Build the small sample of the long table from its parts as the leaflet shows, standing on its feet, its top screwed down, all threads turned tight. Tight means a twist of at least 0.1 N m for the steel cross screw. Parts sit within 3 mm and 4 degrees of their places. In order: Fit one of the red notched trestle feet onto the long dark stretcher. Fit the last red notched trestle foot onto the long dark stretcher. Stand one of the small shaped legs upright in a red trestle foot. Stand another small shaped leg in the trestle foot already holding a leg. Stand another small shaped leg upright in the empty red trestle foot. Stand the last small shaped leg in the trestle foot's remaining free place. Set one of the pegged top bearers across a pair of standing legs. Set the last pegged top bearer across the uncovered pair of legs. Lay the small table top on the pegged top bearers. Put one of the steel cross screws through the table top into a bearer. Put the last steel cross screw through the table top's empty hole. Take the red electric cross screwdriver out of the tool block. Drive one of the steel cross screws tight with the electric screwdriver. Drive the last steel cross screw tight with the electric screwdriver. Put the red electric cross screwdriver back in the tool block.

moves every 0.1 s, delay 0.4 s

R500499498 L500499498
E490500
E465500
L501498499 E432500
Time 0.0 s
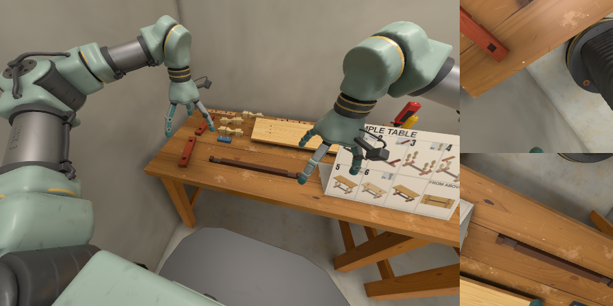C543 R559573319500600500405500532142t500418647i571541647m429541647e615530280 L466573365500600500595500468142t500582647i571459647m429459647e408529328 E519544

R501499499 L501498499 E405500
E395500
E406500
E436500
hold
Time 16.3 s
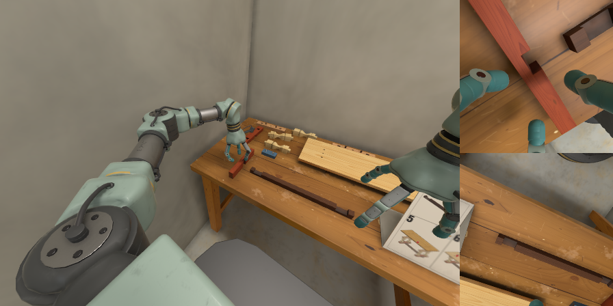C539 R585574295500600500421500561142t500418647i571541647m429541647e625532239 L512627393517598488581479445058t500537647i532481647m468482647e447561355 E537540

L500509499t500495500i496503500m504502500
L500504498i495503500
Lt500495500i495503500m504502500
Lt500495500i495503500m504502500
Lt500495500i495503500m504502500
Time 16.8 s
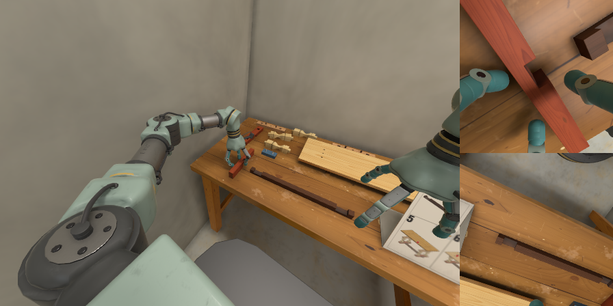C539 R585574295500600500421500561142t500418647i571541647m429541647e625532239 L512634393517598488581479445054t500535647i530483647m469483647e448565355 E537540

Lt500495500i495503500m504502500
Lt500495500i495503500m504502500
Lt500495500i495503500m504502500
Lt500499500i495503500m504502500
Li495504499m504503500
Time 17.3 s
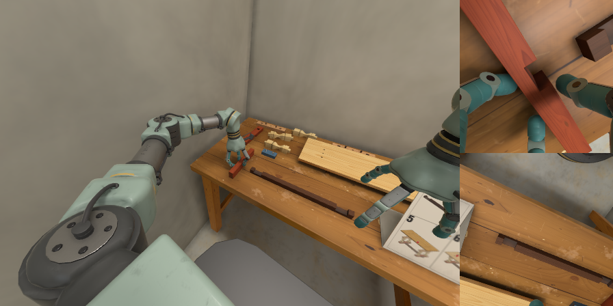C539 R585574295500600500421500561142t500418647i571541647m429541647e625532239 L512634393517598489581479445039t500527647i523487647m475486646e447565355 E537540

Lt500501499i494504499m504503500
L500499499i494504499m504503500
Li495504499m504503500
Li495504500m505503500
Lt500499500i495504500m505503500
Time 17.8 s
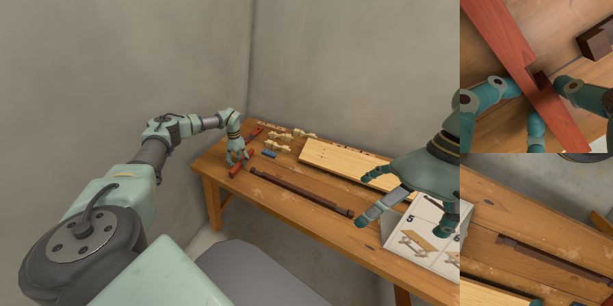C539 R585574295500600500421500561142t500418647i571541647m429541647e625532239 L512634393517598489581479445032t500527647i518489647m480488647e447565355 E537540

Li495504500m505503500
Li494505499m505504500
Li493506498m506504499
Li493506498m501501499
Lt500496499i497504498m502502499
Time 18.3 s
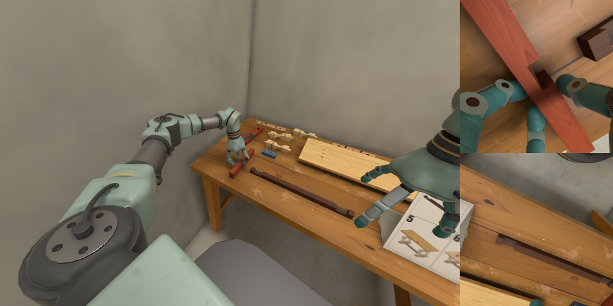C539 R585574295500600500421500561142t500418647i571541647m429541647e625532239 L512634393517598489581479445025t500529647i512491648m486491647e448565355 E537540

Lt500486495i487510491m513509492
Lt500476490i477516481m524515483
Lt500469485i471521473m529519475
Li472520473m528518475
L500498498500500501500t500472486
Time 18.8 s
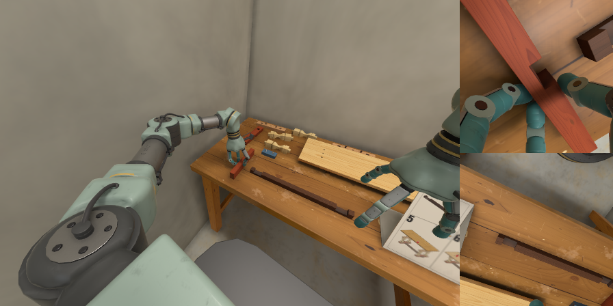C539 R585574295500600500421500561142t500418647i571541647m429541647e625532239 L512634393517598489581479445016t500529647i505493646m492494646e448565355 E537540

L499495499502500503500
L498491500504500507500
L496487502509500514500
L494486503514500521500
L493488505519501527500
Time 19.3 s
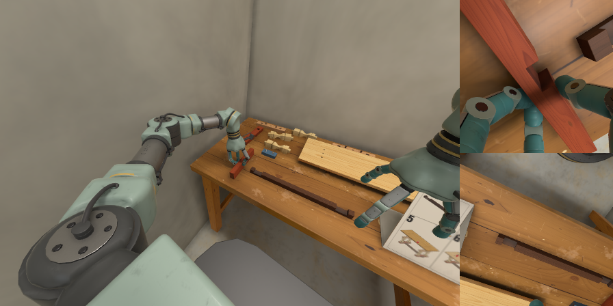C540 R585574295500600500421500561142t500418647i571541647m429541647e625532239 L512634393515598489581481445014t500527646i504493646m494493645e448565355 E537540

L492493506522500531500
L492497507524500534500
L491499508524500534500
L492499508523500532500
L492499507520500529500
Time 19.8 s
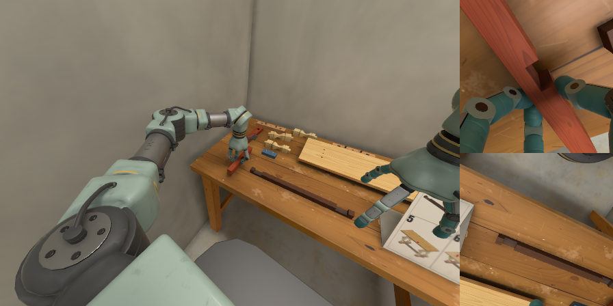C539 R585574295500600500421500561142t500418647i571541647m429541647e625532239 L509631395488599507582514444014t500527646i504493646m494493645e455558356 E537540

L494499504516500522500
L496498502511500516500
hold
L499498500503500504500
hold
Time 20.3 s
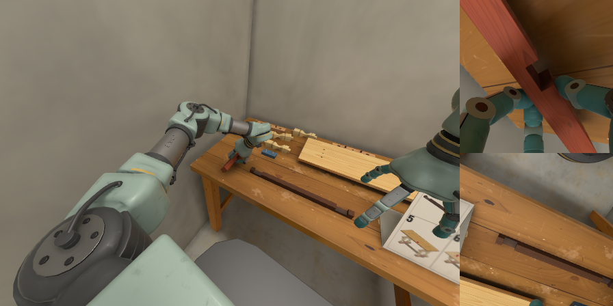C539 R585574295500600500421500561142t500418647i571541647m429541647e625532239 L504631399448578535564563456014t500527646i504493646m494493645e473555355 E537540

hold
hold
hold
hold
L500500498501500501500
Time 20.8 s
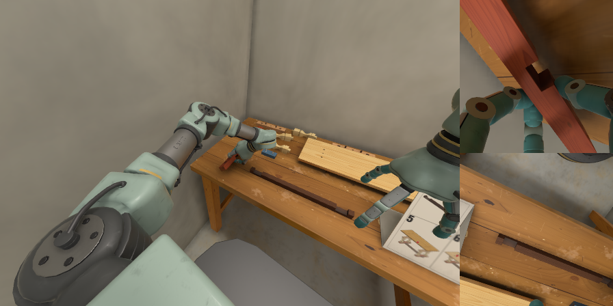C539 R585574295500600500421500561142t500418647i571541647m429541647e625532239 L503631400444573538560568459014t500527646i504493646m494493645e478555355 E537540

L500502498502500502500
L500504498
L500504498502500502500
L500503498t500479491i479516482m521515483
Lt500493498i492506495m508506495
Lt500501500i501500500m499500500
Lt500502500i502499500m498499500
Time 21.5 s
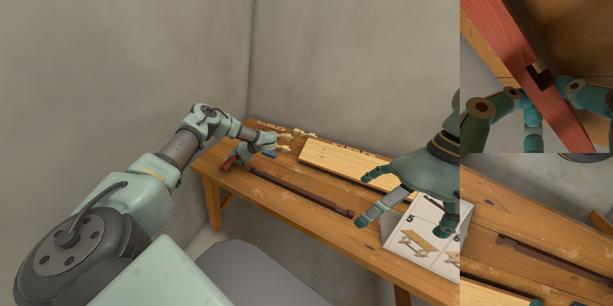C539 R585574295500600500421500561142t500418647i571541647m429541647e625532239 L503632400442571539559570460014t500527646i504493646m494493645e479556354 E537540

Lt500502500i503499500m497498500
Lt500503500i503498500m497498500
Lt500511500i517492500m484492501
Lt500512500i519493501m484493501
Lt500510499i516495500m487495500
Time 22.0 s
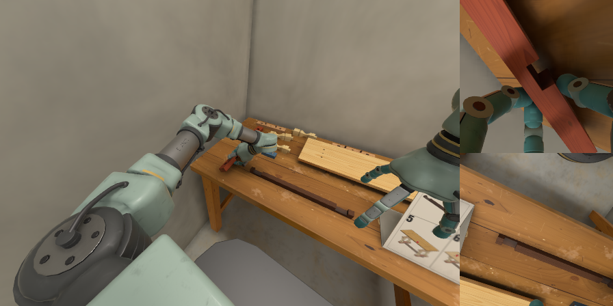C539 R585574295500600500421500561142t500418647i571541647m429541647e625532239 L504633400442571540559571460021t500531647i507491646m491491646e480557354 E537540

Lt500507500m493498500
Lt500506500
Lt500506501
hold
hold
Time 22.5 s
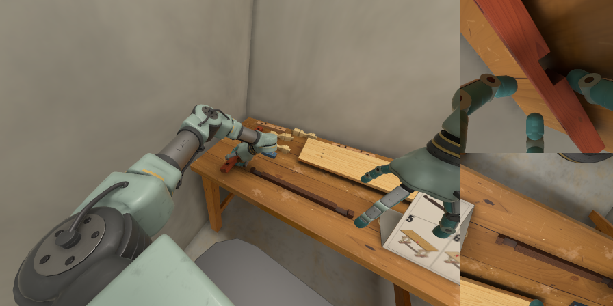C539 R585574295500600500421500561142t500418647i571541647m429541647e625532239 L504633400442571540559571460051t500540646i526484646m474484646e480557354 E537540

hold
hold
Lt500505502
hold
hold
hold
hold
hold
Lt500506501
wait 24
Lt500505500
hold
hold
Lt500505501
L500500498
L501500498
L503500497
L505500495t500505501
L507500494
L508500493
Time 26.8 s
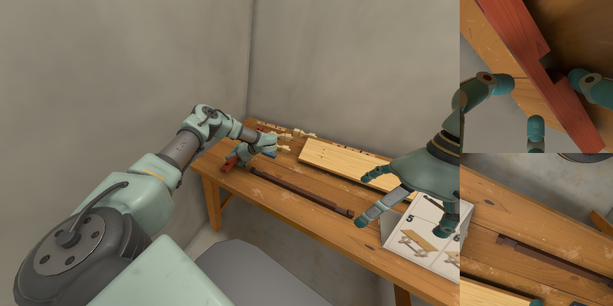C539 R585574295500600500421500561142t500418647i571541647m429541647e625532239 L504633400442571540559571460052t500540646i526484646m474484646e480556354 E537540

L507499493499500499500
L506496494497500497500t500515500i508496500m492496500
L502489496494500492500t500520500i511494500m489494500
L497483499490500486500t500521500
L491479502486500480500t500518500e453491509
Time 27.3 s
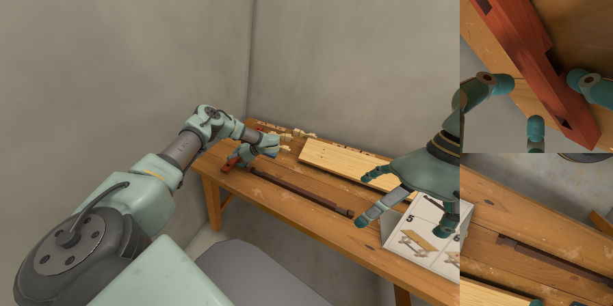C539 R585574295500600500421500561142t500418647i571541647m429541647e625532239 L507632398442571540559570460052t500540646i527484646m473484646e482557354 E537540

L488477504484500475500t500508499i502499500m498499500
L485478504481500472500t500492500
L484480503480500470500t500486500
L485483502481500470500t500486500
L487485502483500473500t500490500
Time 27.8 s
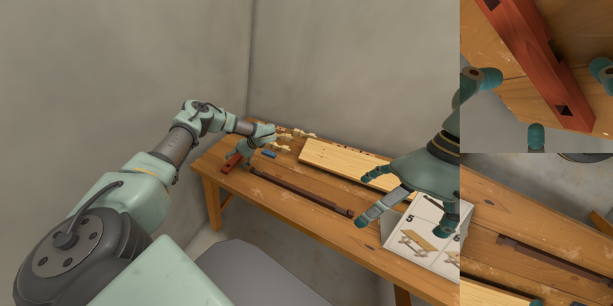C539 R585574295500600500421500561142t500418647i571541647m429541647e625532239 L505627398461588527573548450083t500562646i537478646m463478646e469553356 E537540

L490489501487500479500t500493500
L493491501491500486500
L496495500495500492500
hold
hold
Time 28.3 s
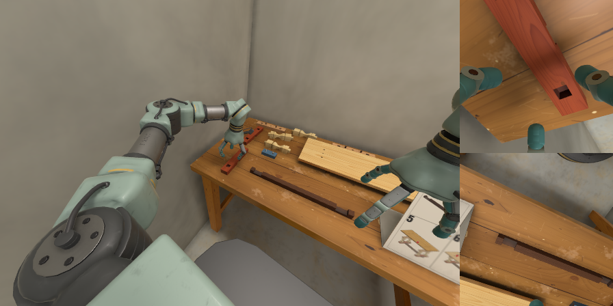C539 R585574295500600500421500561142t500418647i571541647m429541647e626532239 L501622398495600504582506444071t500544646i537478646m463478646e448554356 E537540

L500498498
hold
hold
L500506497500499500500
L501514496
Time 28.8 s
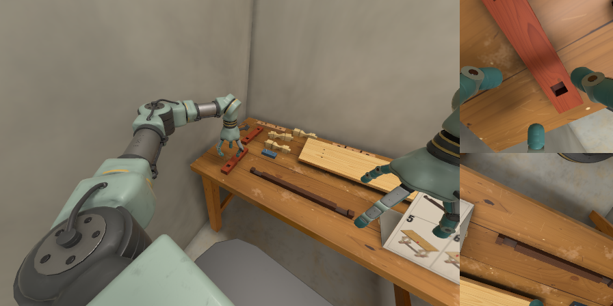C539 R585574295500600500421500561142t500418647i571541647m429541647e625532239 L501621399500600500582500443070t500543646i537478646m463478646e445554355 E537540

L501524496499499501500
L501530497500499501500
L501532497
L501529497
L500522498
L500515498
hold
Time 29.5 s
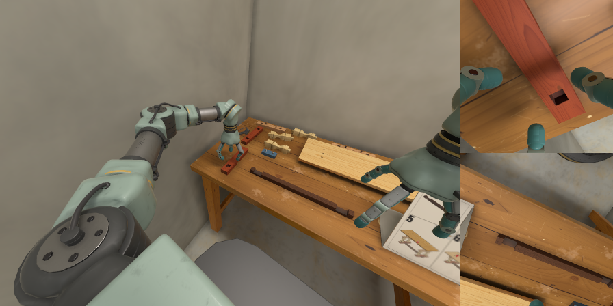C539 R585574295500600500421500561142t500418647i571541647m429541647e625532239 L501629398499600500583500445070t500543646i537478646m463478646e446559355 E537540

hold
hold
Lt500496500i497502500m503502500
Li496503500m504503500
Lt500496500m504503500
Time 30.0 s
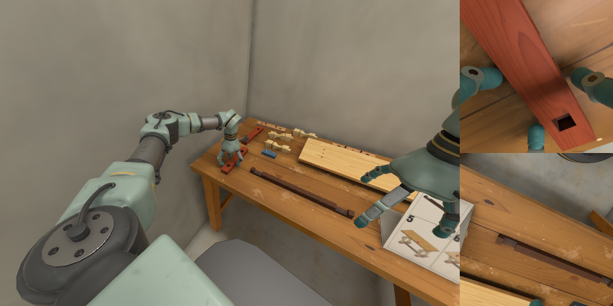C539 R585574295500600500421500561142t500418647i571541647m429541647e625532239 L501637398499600500583501445070t500543646i537478646m463478646e447563355 E537540

Lt500496500i496502500m504503500
Lt500496500i496502500m504502500
Lt500496500i496502500m504502500
Lt500501500i496502500m504502500
Li496502500m504503500
Li496503500m504503500
